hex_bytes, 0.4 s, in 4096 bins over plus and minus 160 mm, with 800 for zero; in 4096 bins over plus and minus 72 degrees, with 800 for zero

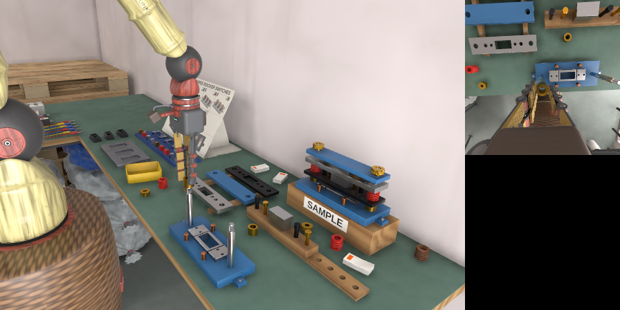R -106 395 816, 1 100 0, 55 0 -83, 25. Base. Camera 570, 1 38 92, 100 -2 0

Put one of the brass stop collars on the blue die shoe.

8017FE8BC800800800DF9800800800
